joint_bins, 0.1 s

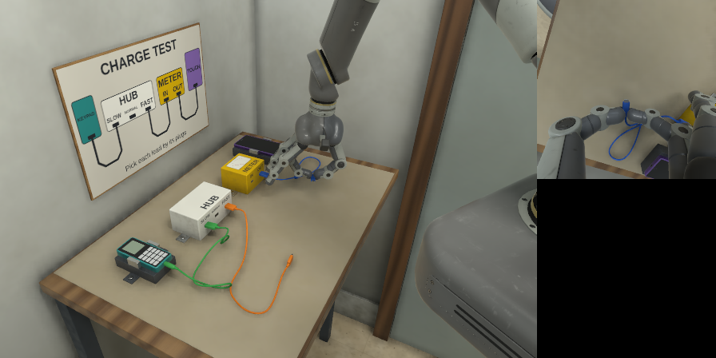R joints 1 49 -6 100 6 36 -86, 622 -41 52, 3 6 -100, 53 84 7, 2, tips 0 -14 158, 30 106 170, 0 11 160, -30 106 170. Torso joints 849. Base. Camera -57 481 591, 73 -42 -54, -51 -86 0

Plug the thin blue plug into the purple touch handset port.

123 130 121 125 133 131 147 0 128 128 128 128 128 128 128 128 128 128 128 128 128 128 128 128
